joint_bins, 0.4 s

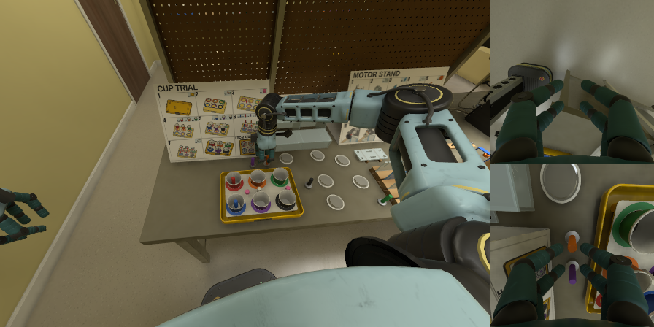R joints 94 44 -110 90 -87 72 54, 513 -225 54, 0 0 -100, -99 17 0, 23, tips 19 -20 131, 19 19 132, -19 20 131, -19 -19 131. L joints 82 87 -78 109 -89 94 32, 409 420 161, 0 0 -100, 98 17 0, 24, tips 19 20 131, 19 -20 131, -19 -20 131, -19 20 131. Torso joints 674. Base. Head -18 52. Camera 125 -22 567, 58 -19 -79, -31 -95 0

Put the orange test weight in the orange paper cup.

128 128 128 128 128 128 128 17 128 135 128 128 122 128 128 122 128 128 134 128 128 128 128 128 128 128 128 54 128 128 128 128 128 128 128 128 128 128 128 128 128 128 128 128 128 128
